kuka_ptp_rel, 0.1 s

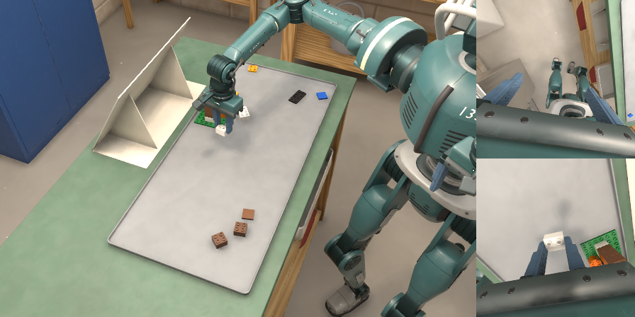R joints 48 88 -62 102 -94 77 -7, 367 -485 100, 0 0 -100, 36 -93 0, 30. L joints -19 133 56 121 -41 90 -120, 296 192 404, 0 0 -100, 0 -100 0, 110. Torso joints 452. Base. Camera 908 391 1089, -38 -56 -74, -83 56 0

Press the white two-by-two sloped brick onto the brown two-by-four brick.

R: PTP_REL {A1 -0.10, A2 1.85, A3 0.30, A4 -2.88, A5 2.36, A6 -0.01, A7 -7.29}
R: GRIP(0.2)
